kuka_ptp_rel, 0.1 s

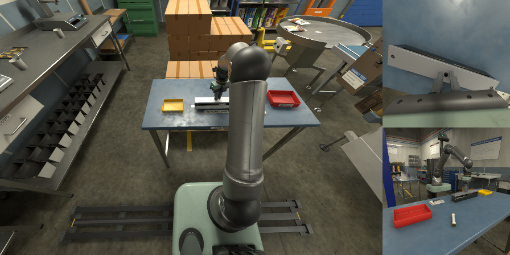R joints -1 38 -6 83 5 59 149, 630 -35 78, 0 0 -100, 41 -91 0, 16. Torso joints 491. Base. Camera 5 148 633, 58 -1 -81, -2 -100 0

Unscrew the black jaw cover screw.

PTP_REL {A1 0.05, A2 0.04, A3 0.04, A4 -0.05, A5 -0.01, A6 0.02, A7 -0.01}
GRIP(0.0)
